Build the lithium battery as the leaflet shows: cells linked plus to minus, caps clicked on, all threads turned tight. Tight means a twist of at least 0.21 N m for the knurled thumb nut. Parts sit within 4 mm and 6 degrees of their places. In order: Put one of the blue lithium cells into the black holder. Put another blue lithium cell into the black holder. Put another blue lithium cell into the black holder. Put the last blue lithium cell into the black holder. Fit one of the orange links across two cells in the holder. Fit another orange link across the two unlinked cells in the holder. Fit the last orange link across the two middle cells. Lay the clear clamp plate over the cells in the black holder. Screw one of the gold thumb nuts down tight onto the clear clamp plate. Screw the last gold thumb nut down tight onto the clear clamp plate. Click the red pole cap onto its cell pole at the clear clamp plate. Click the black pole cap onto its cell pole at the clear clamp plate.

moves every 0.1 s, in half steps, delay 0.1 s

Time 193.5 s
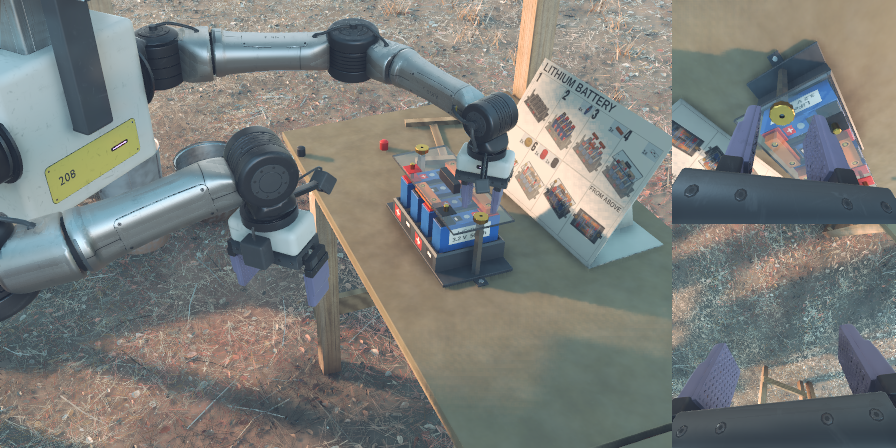C536 R473660436507600502588495453094e392631414 L557704544500600500406500533042e498649601

L505504512500462500500
L504500504500480500500
L503500503
hold
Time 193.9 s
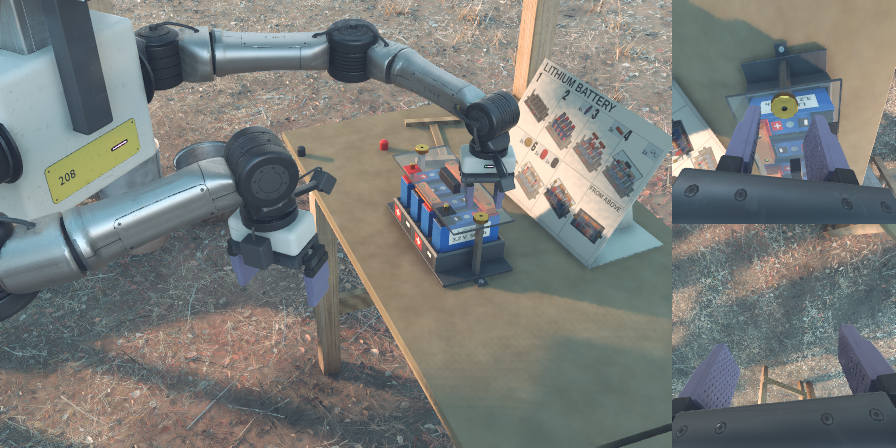C536 R472660436507600502588495453094e392631414 L558705547499600500400499503042e498650602

L500500500
hold
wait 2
L499498501
hold
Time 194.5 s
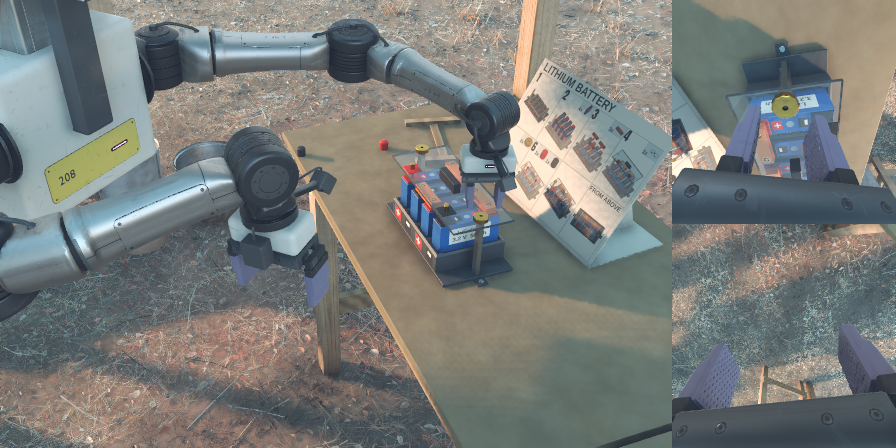C536 R473660436507600502588495453094e392631414 L558705547499600500400499502042e498650602

hold
hold
L500514500
L499528499500500497500
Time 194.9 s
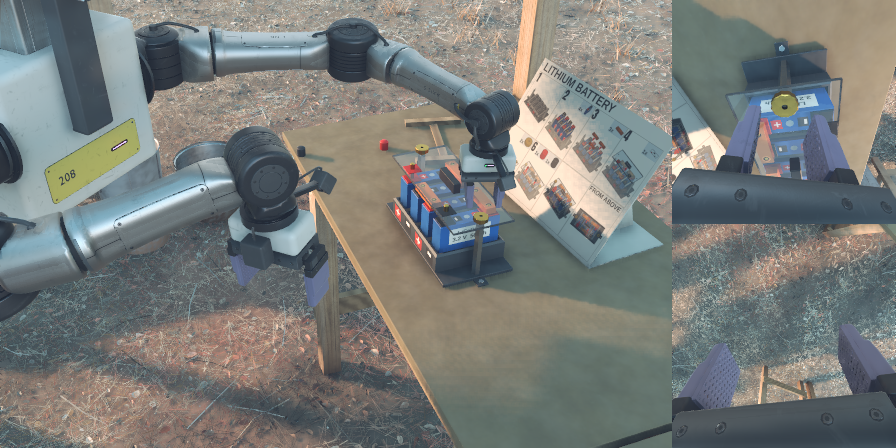C536 R473660436507600502588495453094e392631414 L558705547500600500400500502042e498650602

L499536499
L499536499
L500534500
L500526500
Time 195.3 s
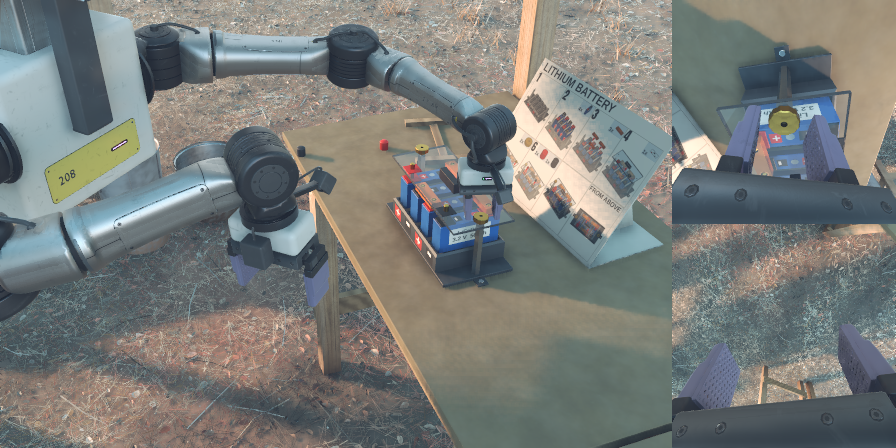C536 R473660436507600502588495453094e392631414 L558712547501600500400501502042e498653602

L500516500
hold
hold
L499498499500500500460
L499500499500500500460
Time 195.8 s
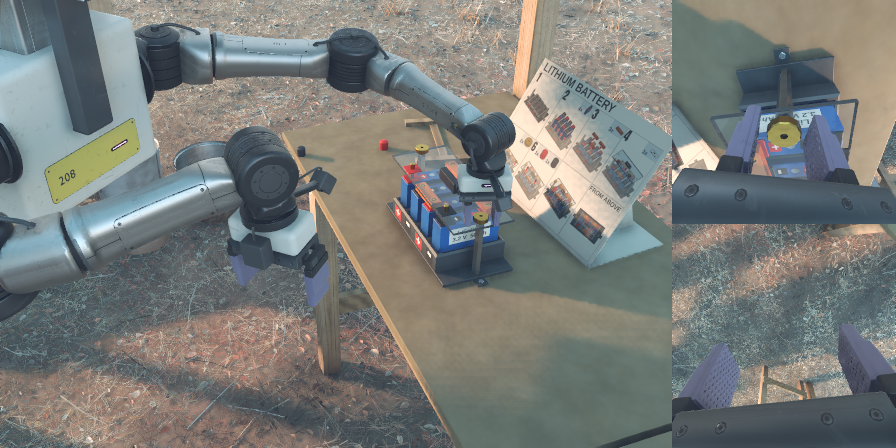C536 R473660436507600502588495453094e392631414 L558715547501600500400501502042e498654601

L500500500500500500460
L501500501500500500460
hold
hold
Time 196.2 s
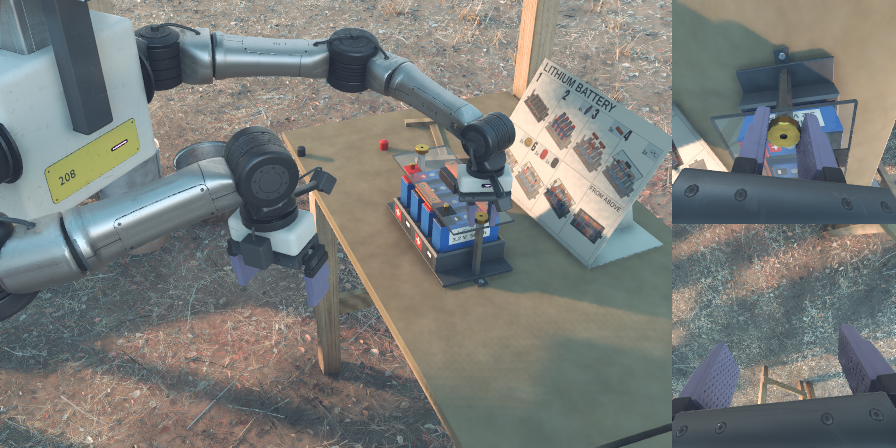C536 R473660436507600502588495453094e392631414 L558715547501600500400501502027e498655601

hold
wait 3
L500500500500514500500
L500500500500526500500
L500500500500532500500
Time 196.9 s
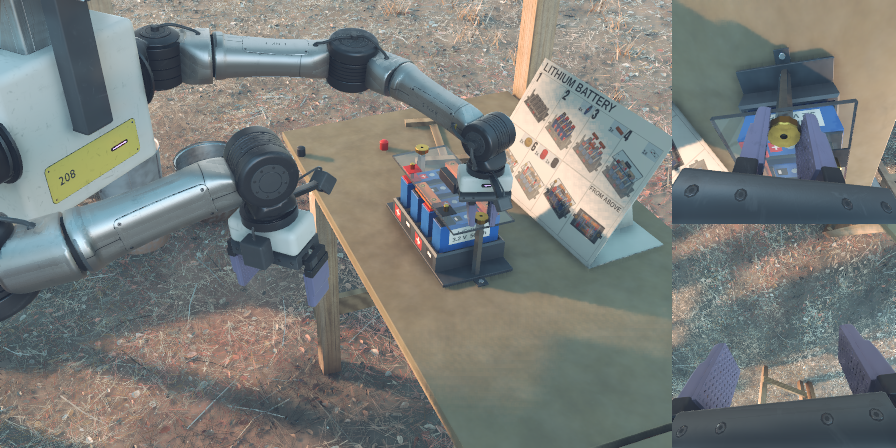C536 R472660436507600502588495453094e392631414 L558715547501600500400501507027e498655601

L500500500500530500500
L500500500500522500500
hold
hold
